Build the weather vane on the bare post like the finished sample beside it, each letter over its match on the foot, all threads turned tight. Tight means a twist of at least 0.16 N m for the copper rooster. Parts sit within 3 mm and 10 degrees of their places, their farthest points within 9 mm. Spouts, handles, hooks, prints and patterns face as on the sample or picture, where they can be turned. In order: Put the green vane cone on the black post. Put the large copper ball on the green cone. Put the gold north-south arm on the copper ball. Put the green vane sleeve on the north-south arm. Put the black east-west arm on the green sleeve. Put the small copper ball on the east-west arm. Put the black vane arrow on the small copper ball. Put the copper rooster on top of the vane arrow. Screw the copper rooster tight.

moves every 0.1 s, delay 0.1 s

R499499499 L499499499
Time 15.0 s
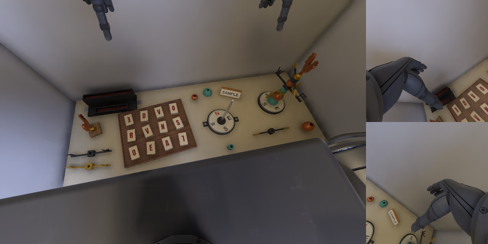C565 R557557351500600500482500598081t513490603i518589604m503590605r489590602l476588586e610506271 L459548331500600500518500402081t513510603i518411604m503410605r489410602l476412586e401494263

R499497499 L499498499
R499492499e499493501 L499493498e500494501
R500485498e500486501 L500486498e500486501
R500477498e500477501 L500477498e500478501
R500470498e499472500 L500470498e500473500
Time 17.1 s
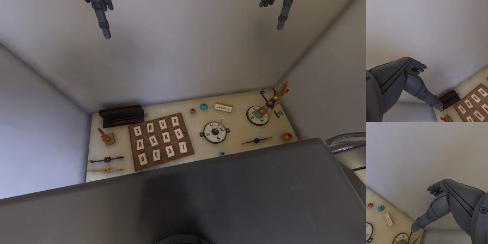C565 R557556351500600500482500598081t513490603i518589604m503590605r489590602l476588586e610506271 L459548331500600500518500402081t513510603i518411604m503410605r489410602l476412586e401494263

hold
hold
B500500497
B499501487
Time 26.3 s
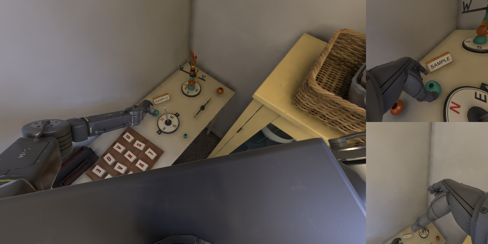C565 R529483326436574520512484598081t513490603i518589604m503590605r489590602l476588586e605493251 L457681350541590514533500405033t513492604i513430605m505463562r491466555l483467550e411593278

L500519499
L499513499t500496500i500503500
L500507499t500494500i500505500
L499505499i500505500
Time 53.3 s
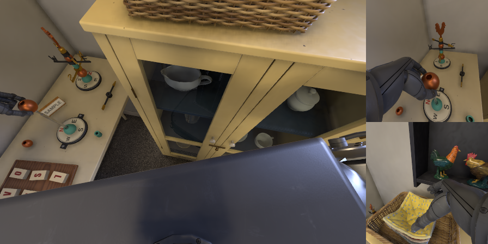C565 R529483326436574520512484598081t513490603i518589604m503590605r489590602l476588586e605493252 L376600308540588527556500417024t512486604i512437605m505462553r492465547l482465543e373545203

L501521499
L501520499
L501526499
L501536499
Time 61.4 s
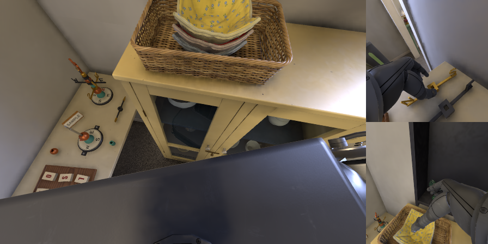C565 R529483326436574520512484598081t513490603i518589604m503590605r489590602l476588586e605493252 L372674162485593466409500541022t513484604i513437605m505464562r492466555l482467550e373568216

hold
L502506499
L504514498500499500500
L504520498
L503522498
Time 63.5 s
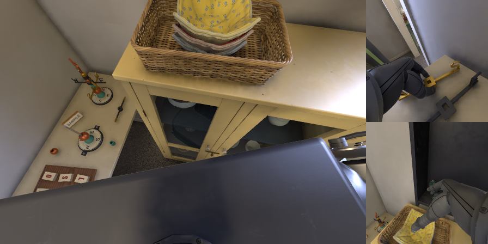C565 R529483326436574520512484598081t513490603i518589604m503590605r489590602l476588586e605493252 L373683161485593466408500540011t512479604i514448605m505463558r492466552l483467547e377578216

L500471500500499500500
L500455500500494500500t503484496m500500498r499500498l500500498
L500441500500488500500m500500498r499500498
L500432500500483500500
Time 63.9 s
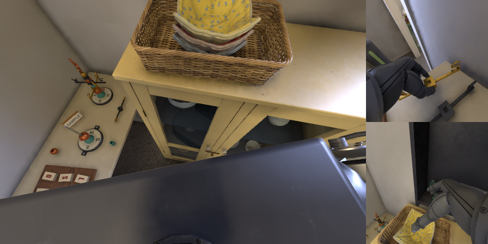C565 R529483326436574520512484598081t513490603i518589604m503590605r489590602l476588586e605493252 L373674161486593465407500537011t512479604i514448605m505463555r492466550l482467545e374570215

L500427501500480500500
L501425500500478500500m500499499r500499499l500499499
L501425502500478500500
L500428508500478500500
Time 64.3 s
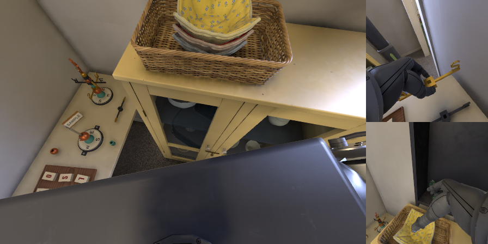C565 R529483326436574520512484598081t513490603i518589604m503590605r489590602l476588586e605493252 L373651161493592463402499517011t513479604i514448605m505463553r492466548l482466544e371549211

L500435519500478501500
L501453537498478504500t503483495r500499499l500499499
L501473555496478507500e509462502
L502488568496478509500
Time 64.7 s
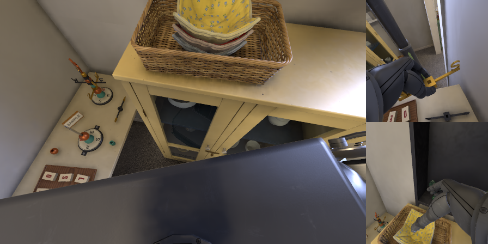C565 R529483326436574520512484598081t513490603i518589604m503590605r489590602l476588586e605493252 L373633168499592461400497494012t513479604i514448605m505462553r492465548l482465543e374529209

L501496574498478509500
L501498575501479507500
L501499575503479505500
L501499574505479504500
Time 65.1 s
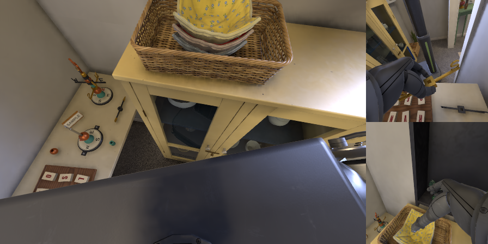C565 R529483326436574520512484598081t513490603i518589604m503590605r489590602l476588586e605493252 L374631190500591459405487472011t513479604i514448605m505462553r492465547l482465543e375521211

R502499499 L502499574506478503500
L502499574507478502500
L502499575507478501500
L501499575508479500500
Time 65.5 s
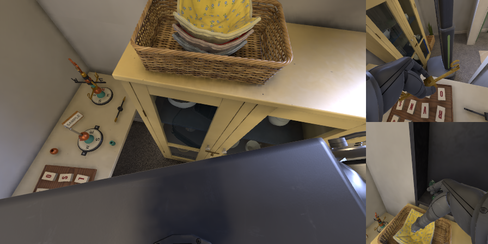C565 R529483326436574520512484598081t513490603i518589604m503590605r489590602l476588586e605493252 L374631213506593464414486450011t513479604i514448605m505462553r492465547l482465543e376520212

L501499575508479500500
L501499575508478500500e496511499
L501499574508478499500
L501499574508478499500
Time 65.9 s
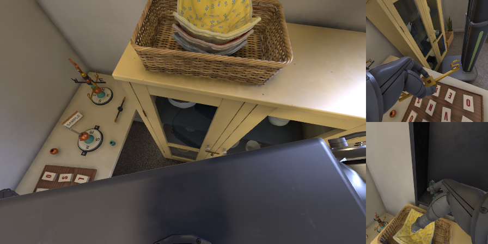C565 R529483326436574520512484598081t513490603i518589604m503590605r489590602l476588586e605493252 L375631236513596473428491432011t513479604i514448605m505462553r492465547l482465543e375522213

L501499574508478498500
L501499575507479498500
L501499575507478498500
L501499575506478497500
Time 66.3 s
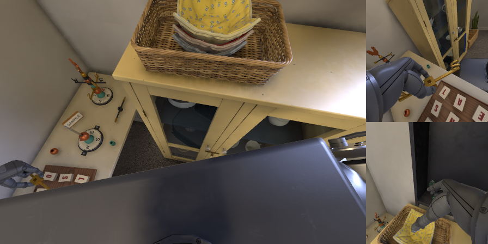C565 R529483326436574520512484598081t513490603i518589604m503590605r489590602l476588586e605493252 L375631260519597484445497417011t513479604i514448605m505462553r492465547l482465543e373527214

L501499574505478496500
L501499574503478495500
L501499575501478493500
L501499574499479492500
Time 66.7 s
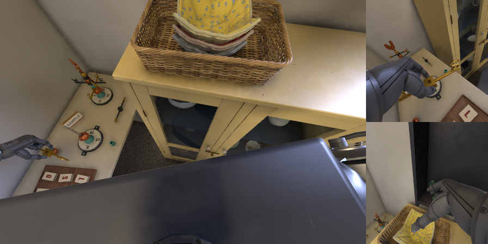C565 R529483326436574520512484598081t513490603i518589604m503590605r489590602l476588586e605493252 L375631283526596492465502406011t513479604i514448605m505462553r492465547l482465543e371535217

L500500571497479491500
L499504557496482493500
L498507540497486495500
L499507524t503484496r500499500
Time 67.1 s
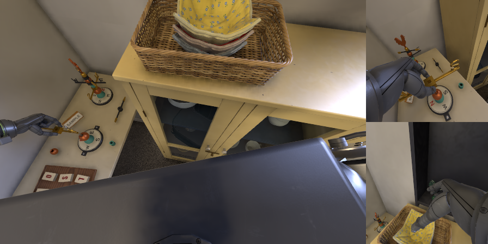C565 R529483326436574520512484598081t513490603i518589604m503590605r489590602l476588586e605493251 L376632304536593495484501401011t513479604i514448605m505462553r492465547l482465543e370553220

L500506512
hold
L501501502
hold
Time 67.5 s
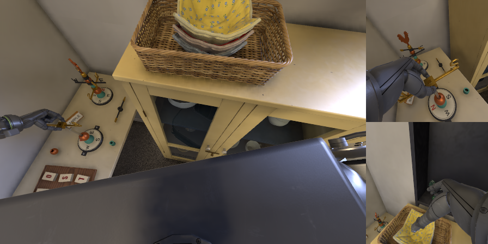C565 R529483326436574520512484598081t513490603i518589604m503590605r489590602l476588586e605493251 L376634308537593496489500401012t514479604i514448605m505462553r492464547l482465543e371562222

L501499500
hold
hold
L501499499498497502500
L502499499495496504500
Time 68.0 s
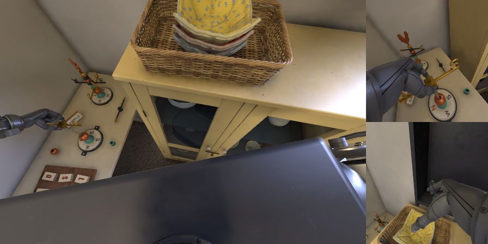C565 R529483326436574520512484598081t513490603i518589604m503590605r489590602l476588586e605493252 L376634308537593496489500401012t514479604i514448605m505462553r492464547l482465543e371562223

L502502499495496504500
L502506499
L501513499
L501519499
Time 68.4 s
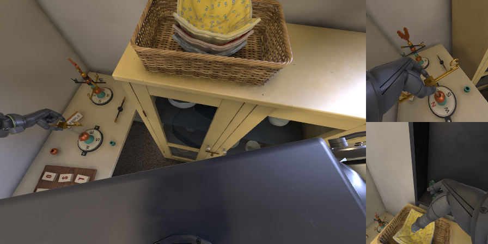C565 R529483326436574520512484598081t513490603i518589604m503590605r489590602l476588586e605493252 L376635308534594493493495400012t514479604i514448605m505462553r492464547l482465543e371561223

L501521499
L501520499e503513505
L501517499
L501518499
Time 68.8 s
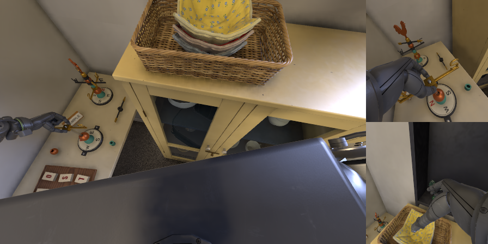C565 R529483326436574520512484598081t513490603i518589604m503590605r489590602l476588586e605493252 L376642308534594493493495400012t514479604i514448605m505462553r492464547l482465543e372566224

L501526499
L501536499
L501542499
L501542499
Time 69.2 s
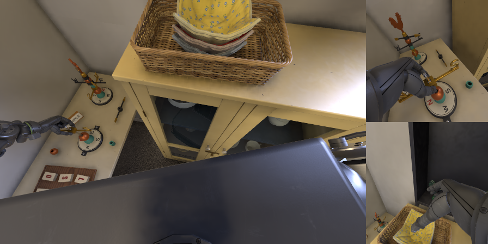C565 R529483326436574520512484598081t513490603i518589604m503590605r489590602l476588586e605493251 L376651308534594493493495400011t514479604i514448605m505462553r492464547l482465543e373571226

L501533499
L501523499t501488497i501513496
L501513499t500496499i500504499
Lt500501500i500499500
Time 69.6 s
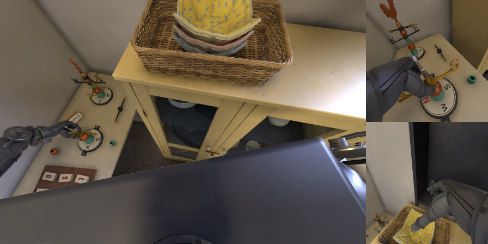C565 R529483326436574520512484598081t513490603i518589604m503590605r489590602l476588586e605493251 L376661308534594493493495400012t514479604i514448605m505462553r492464547l482465543e377580229

L501502499t500501500
Lt501502500i501499500
Lt500502500i500498500
Lt500504500i500497500
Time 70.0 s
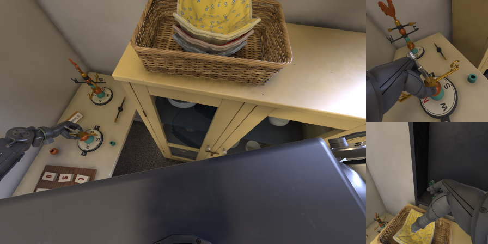C565 R529483326436574520512484598081t513490603i518589604m503590605r489590602l476588586e605493252 L376663308534594493493495400015t514482604i514446605m505462553r492464547l482465543e378582229

Lt500502500i500497500
Lt499500500i499496500m500501504r500500503l500501501
L500497499t499500500i499495500m500500505r500502505l500502504
L500487499m500500505r500501503l500501503
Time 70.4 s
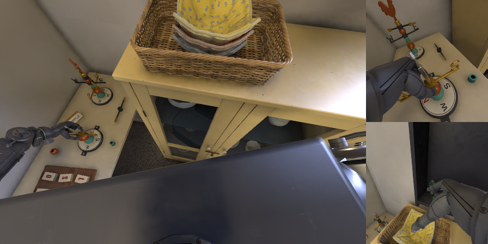C565 R529483326436574520512484598081t513490603i518589604m503590605r489590602l476588586e605493252 L376663308534594493493495400019t514484604i514441605m505463555r492464549l482466543e378582229

L501474499i499497500m500500505r500502504l501501505
L501457499m500501504r500501504
L501443499t499502500i499497500m500501503l501500503
L502434499500496499500t499505500i500495500
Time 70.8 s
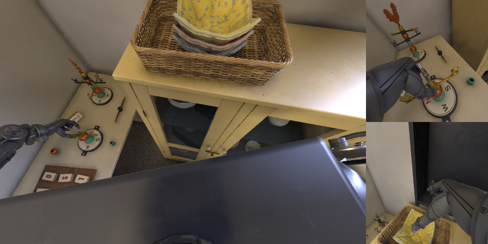C565 R529483326436574520512484598081t513490603i518589604m503590605r489590602l476588586e605493251 L376654308534594493493495400021t513484604i513438605m505463561r492466554l482467548e375577228

L507432497501492498500i500495500m500500501r500500501l500500501
L525447494505482491500
L542466490509474484500
L544486489509474483500
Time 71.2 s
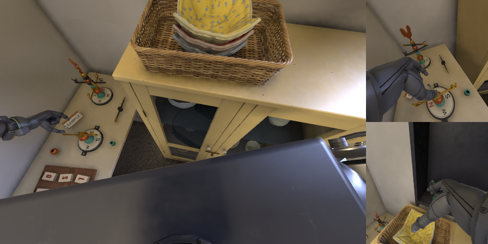C565 R529483326436574520512484598081t513490603i518589604m503590605r489590602l476588586e605493252 L379635308538593500504498400027t512488604i512433605m505464562r492466555l482467550e371559222

L535497490507478486500
L525503492504484490500
L519506493502487493500
L517507494501488494500
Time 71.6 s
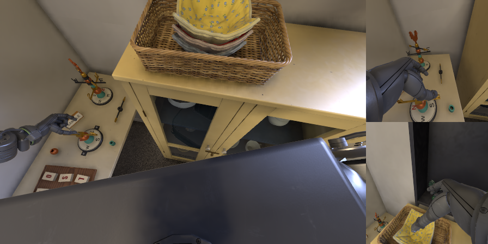C565 R529483326436574520512484598081t513490603i518589604m503590605r489590602l476588586e605493252 L391633306549585517528503404028t512488604i512432605m505464562r492466555l482467550e369550220

Re500500500 L518505495502489494500
L519504495503489493500
L526508495503487494500
L537521493501483496500e501521506
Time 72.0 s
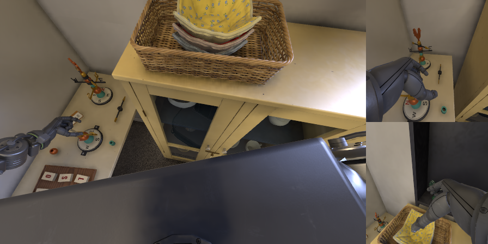C565 R529483326436574520512484598081t513490603i518589604m503590605r489590602l476588586e605493252 L396635305552582524540502408028t512488604i512432605m505464562r492466555l482467550e370550219

L541534491497482500500e501528516
R501500499 L539547491495486503500e503537522
L532557493494493506500e506543528
L523566494493498508500
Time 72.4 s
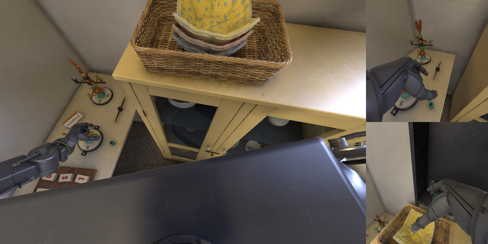C565 R529483326436574520512484598081t513490603i518589604m503590605r489590602l476588586e605493252 L408646303548582532555500417028t512489604i512432605m505464562r492466555l482467550e370558223

L514569496493500509500
L505568498493500510500
L497560499494500510500
L490546501495500508500
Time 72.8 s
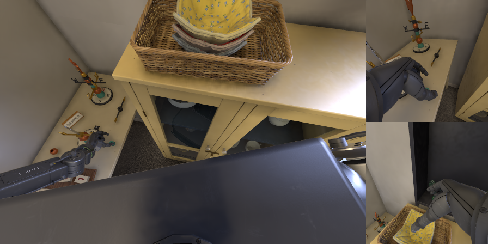C565 R529483326436574520512484598081t513490603i518589604m503590605r489590602l476588586e605493252 L412667302540588526556500417028t512489604i512432605m505464562r492466555l482467550e374573231

L486530502496500506500
L487516501
L492507500
hold
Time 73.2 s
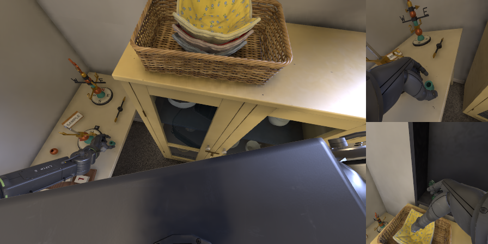C565 R529483326436574520512484598081t513490603i518589604m503590605r489590602l476588586e605493252 L408677302535591523556500417028t512489604i512432605m505464562r492466555l482467550e377580234

L499501499500499501500
hold
hold
L500499500
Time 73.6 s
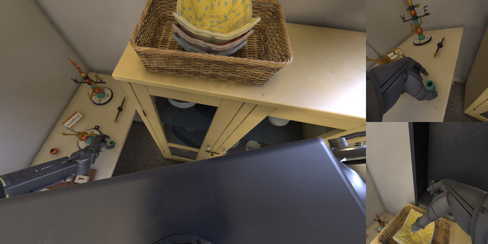C565 R529483326436574520512484598081t513490603i518589604m503590605r489590602l476588586e605493252 L407678303534591523556500417028t512489604i512432605m505464562r492466555l482467550e377581235

hold
L500501500t500495500i500505500
L499508499
L499512499t500495500i500505500e504507505
L499513499t501495499i501504499
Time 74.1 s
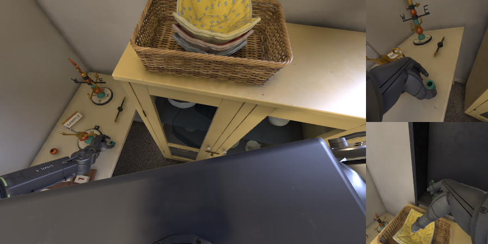C565 R529483326436574520512484598081t513490603i518589604m503590605r489590602l476588586e605493252 L407679303534591523556500417022t512485604i512436605m505464562r492466555l482467550e378581235

L499510499t500499500i500502500
L500507499t500496500i500505500
L500504499
L500502499t500496500i500505500
